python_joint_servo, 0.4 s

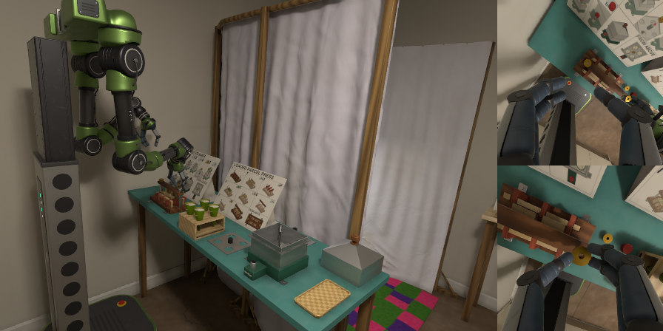R joints -23 -2 101 39 -89 82, 435 7 955, 23 9 -97, 48 -87 4, 20, tips 0 -19 145, 12 19 146, -12 18 146. L joints 20 -11 142 42 -105 122, 390 254 1141, 16 2 -99, 56 -82 7, 41, tips 0 29 145, 12 -29 147, -12 -28 146. Torso joints 797. Base. Camera -300 -1357 1436, 65 72 -23, 75 -66 6
right.servo_j([-0.409, -0.039, 1.755, 0.682, -1.557, 1.429])
right.gripper.move(0.020)
right.move_thumb(0.000, -0.019, 0.145)
right.move_index(0.012, 0.019, 0.146)
right.move_middle(-0.012, 0.018, 0.146)
left.servo_j([0.357, -0.196, 2.472, 0.738, -1.827, 2.129])
left.gripper.move(0.041)
left.move_thumb(0.000, 0.029, 0.145)
left.move_index(0.012, -0.029, 0.147)
left.move_middle(-0.012, -0.028, 0.146)
torso.move(0.797)
base.move(0.000, 0.000, 0.000)

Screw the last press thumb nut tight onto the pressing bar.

right.servo_j([-0.408, -0.039, 1.754, 0.682, -1.557, 1.428])
right.gripper.move(0.005)
right.move_thumb(0.000, -0.006, 0.140)
right.move_index(0.012, 0.005, 0.141)
right.move_middle(-0.012, 0.010, 0.144)
left.move_index(0.012, -0.029, 0.146)
